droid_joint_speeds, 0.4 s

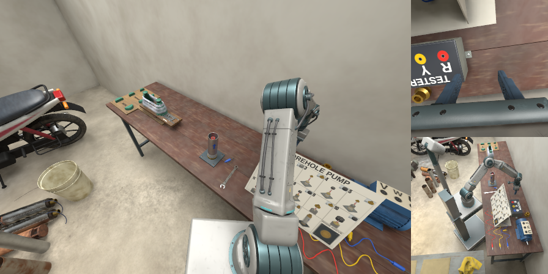R joints 1 46 -39 91 34 55 -12, 563 -250 178, 0 0 -100, 63 78 0, 64. Torso joints 602. Base. Camera 4 155 794, 68 4 -73, 6 -100 0

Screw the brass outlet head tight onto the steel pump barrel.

[0.55, 0.27, 0.15, -0.38, -0.01, 0.07, -0.81, 0.42, 0.002, 0.000, 0.000, 0.000]
